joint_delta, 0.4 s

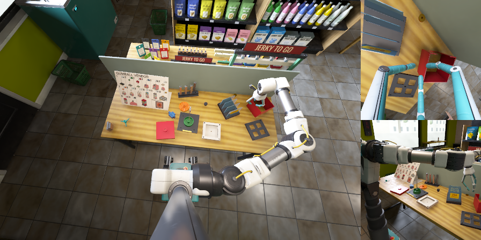R joints 83 68 -85 71 -108 80 -94, 594 -575 169, 13 -25 -96, 14 -95 27, 35, tips 0 -24 200, 20 12 199, -21 12 200. Torso joints 368. Base. Camera 57 -9 1128, 36 2 -93, 3 -100 -1

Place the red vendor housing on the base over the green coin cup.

R474506486454478430290501t500500500i501501501m500501500 B500500500
